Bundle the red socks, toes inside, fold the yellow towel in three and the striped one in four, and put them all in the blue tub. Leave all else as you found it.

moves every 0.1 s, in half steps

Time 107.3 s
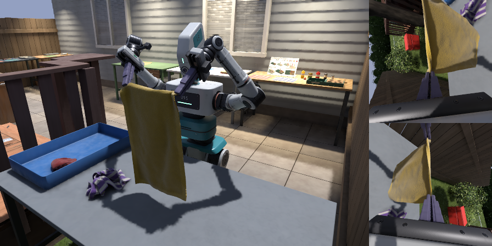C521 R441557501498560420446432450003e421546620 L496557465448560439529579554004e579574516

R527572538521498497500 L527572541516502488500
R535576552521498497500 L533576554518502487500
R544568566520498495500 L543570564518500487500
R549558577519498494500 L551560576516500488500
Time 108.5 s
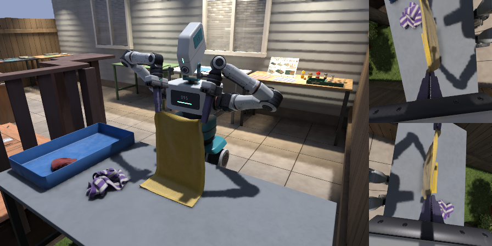C521 R469600542505591459444468423003e418544627 L523600506477593471551537578004e602578523

R544574568533500500500 L544574568527498473500e506508500
R545574567533498500500 L545574567528500471500
R544576566533498497500 L545574567527500473500
R544574566533500497500 L545574567527498473500
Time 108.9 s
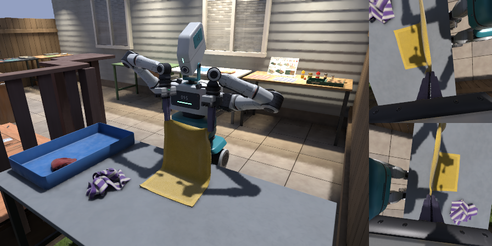C521 R480618559505599485445490417003e422545620 L534619523500600492555507583004e603581522

R544574568531500498500 L544574568527498473500
R544574568533498500500 L544574568527500473500
R544572566531498498500e527518453 L542572567527500473500e497518494
R543570564530498500500 L541570563525500474500
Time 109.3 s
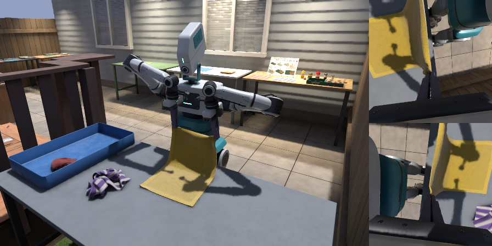C521 R488633572505600506445508417003e427549610 L543633536518598509554483583004e603586521

R539564560527500500500 L540564558522498477500
R531548545521500499500 L531548545518498481500
R519530529514500498500 L519530529513500488500
R509514513 L508514514
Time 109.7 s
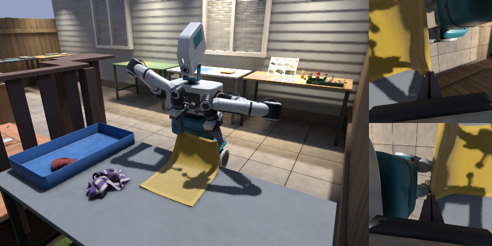C521 R496646584505597525445523420003e431554601 L551646548534591524548461579003e602591520

hold
R500500500
hold
hold
R500500500
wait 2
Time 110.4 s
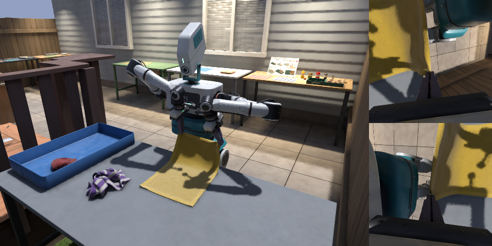C521 R496646584506597525445524420003e431554601 L551646548534591524548461578003e602591520

hold
hold
R493502487496498501500 L493502490497498503500
R483504472489498502500 L487504477493498510500
R471506451479496503500 L478508458485496519500
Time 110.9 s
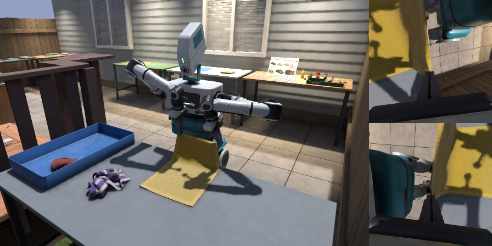C521 R494647580504598519446518418003e431554602 L549647545529593521549467580004e603591520

R460510433472494504500 L470512444479494527500
R456522426472494504500e492492512 L466522436476494530500
R456534426473496503500e493498507 L463534433478496529500
R459546429474498502500e489512497 L463548436478498526500
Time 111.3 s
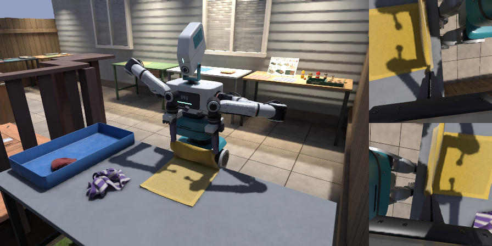C521 R485653564502600499449500414003e428553604 L541653531508600506550491586004e610594524

R462558435479498501500e486524488 L463558436479498525500
R463566439482498498500e488530484 L464564438479500522500
R464566440485500498500 L466566439479500519500
R467562443487500498500 L468560445482500516500
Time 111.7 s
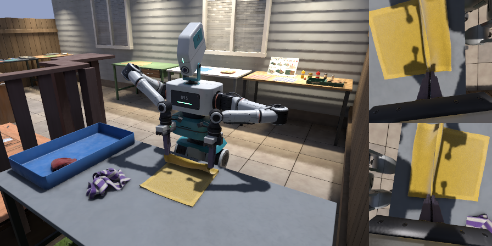C521 R477667550503599487449490414003e425559601 L534667517493599492550511586004e613598527

R470556449490500498500 L471554451488500514500
R475548458 L475548458
R479540465497500503500 L477540464497500503500e481504482
R484528474 L484528474e482500487
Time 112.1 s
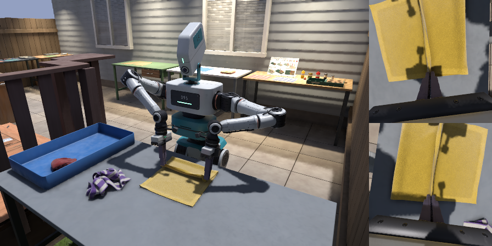C521 R471677541503599484450488414003e424568596 L528677508488599488550516585004e611601525

R489516483499500501513 L491518484497500500512
R496508493 L496508493
hold
R500500500
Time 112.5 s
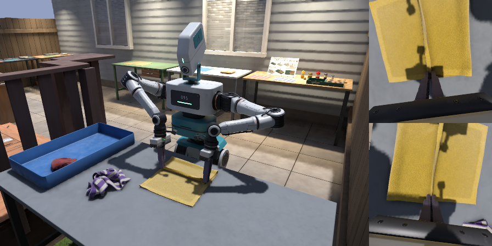C521 R471679540503599484450487415007e424570595 L528678507489599487550517585016e609601523

hold
L500500500
R500500500500500500540 L500500500500500500540
R499498499500500500540 L499498499500500500540
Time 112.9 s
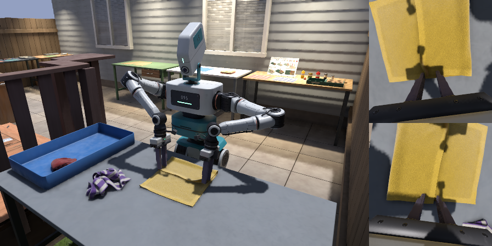C521 R470678540503599483450487415047e424570595 L528678507489599487550517585047e609601523

R499496496500502500522 L497498494500500500521
R495496488 L493498490
R489498483 L489498483
R484498474 L484496474
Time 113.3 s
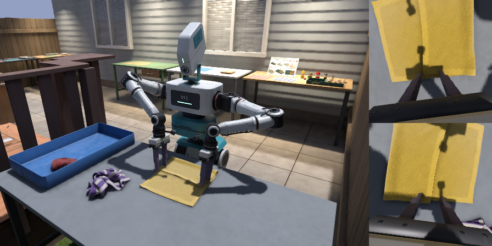C521 R469678537503599483449487415058e424570595 L526678504489599487549517585057e608601522

R482496468 L482494468
R479488465 L479488465
R480482467 L480482467
R488488481 L490486480
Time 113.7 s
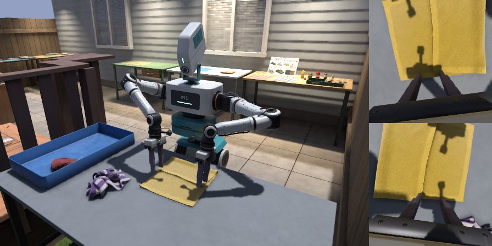C521 R465675530503599484449487415058e423573594 L522675497489599487550517585057e603600520

R497496494 L496496493
L500500500
hold
R500498500 L500498500
R500486500 L500488500
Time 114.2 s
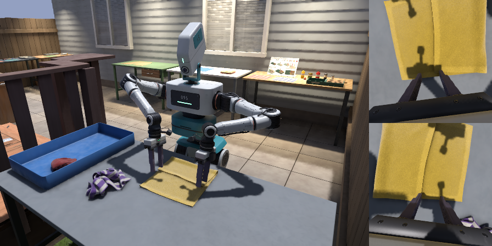C521 R465675530503599483449487415058e423573594 L521674497489599487550517585057e603600519

R499472499 L500474500
R497454497 L499454499
R496442493503500500489 L498440491501500499490
R488444473510500502500 L488444473507500493500e467472484
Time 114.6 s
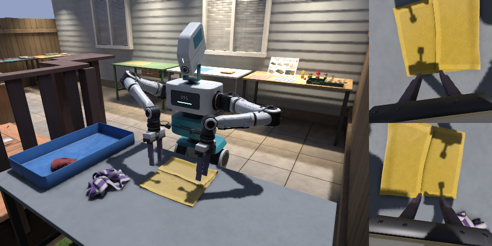C521 R464664528502599485449488415058e422569596 L521664495489599488550516585057e603598519

R478460452515500502479 L479460451513500488480
R470482435516498496500 L472482434516500485500
R468500429513498488496 L466502428516500485495
R469516434504500478500 L469518434512500489500
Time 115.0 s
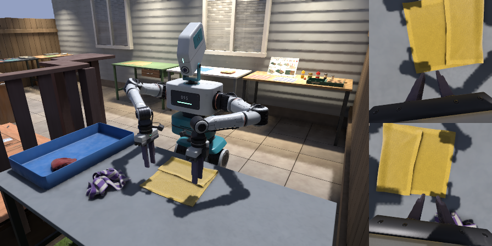C521 R458661514509600496450501414036e429578588 L514661481500600501551500586036e586594513

R471526442491502467500 L474530439507500493500
R474530448485502463500 L478536447504500496500
R475528452484502465500 L479534454503500497500
R482522465487502474500 L486528464503500497500
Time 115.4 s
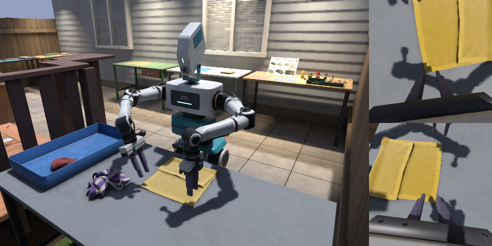C521 R452667504534593487450507414036e425594587 L510668470503600506550493586036e571597510

R488514478489502483500 L492518477
R493506487495502491500 L496508490
R499502496
hold
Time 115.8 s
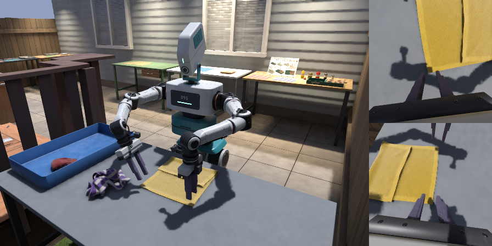C521 R451668502540590484450507414036e425598587 L509669468503600506550493586036e566598510

hold
hold
hold
R501520501501500501500 L499520499
R501542501503500506500 L497542500
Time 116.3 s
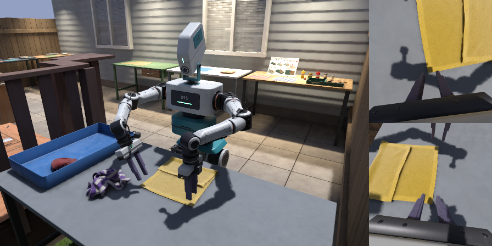C521 R451670502539591484449507414036e425599587 L509671468503600506550494586036e566599510

R503558500503500506500 L497558503
R503558500503500503500 L497558503500502500500
R501546501501500501500 L499546501
R500530500501500501482 L500530500500500500482
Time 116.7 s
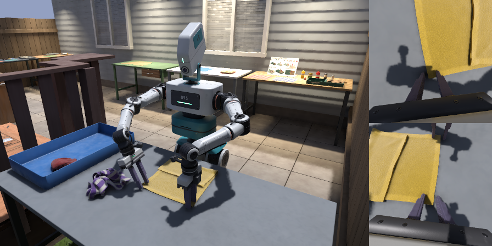C521 R452681502537592486449507414036e428605585 L508683469504600506551493586036e565604510

R503516506 L504514504
R507512510500500500464 L508512512500500500464
R511512517e477486513 L511512515
R512512519 L508512512
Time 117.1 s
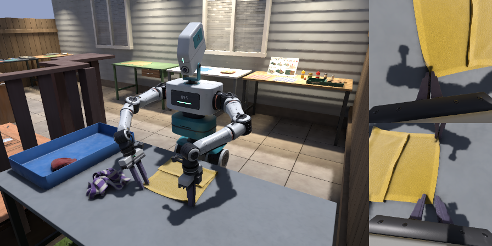C521 R453682504537592485449507414020e425603587 L509683470503600505551494586003e567604510

R504512507501500501500 L507512507
R499512501
L506512503
R499512501
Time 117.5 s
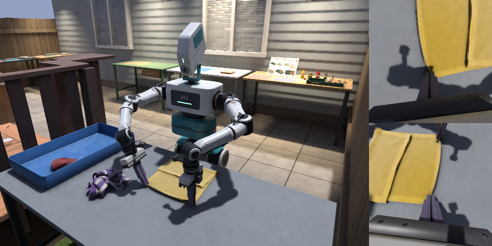C521 R454682505537592485449507414003e424602587 L510683471503600505551494586003e569604510

hold
hold
R501506504504500507500 L507506507
R504498510508500514500 L509498510499500499500
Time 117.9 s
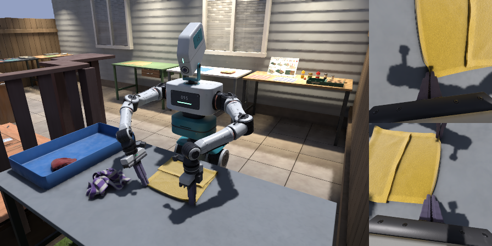C521 R454681505534593486449506414003e424602587 L510683472503600505551494586003e569604510

R509484519513500526500 L513484518496502501500
R513470523514500536500 L516470523496502504500
R517458528514500539500 L517458528496502504500
R517452533514500533500 L517452530496502501500
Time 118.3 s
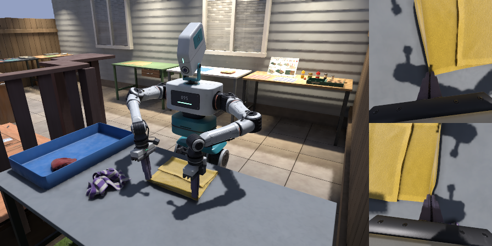C521 R457674511509600496448501415003e431591584 L514675477501600501552499585003e578601511

R519444542510500523500 L520442539497500500500e542466510
R523436552505500514500 L522432548499500501500e548464513
R526430558 L527426554e546472515
R530432562 L530428559
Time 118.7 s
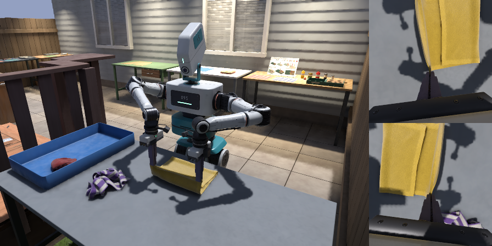C521 R462660522500600499448499415003e432576588 L519660488500600499552501585003e588594513

R533446568504500499500 L533444565
R537464572 L534462569503500497500
R539496575508500500500 L538496574507500493500
R538526577513500502500e504484504 L539526575510500491500
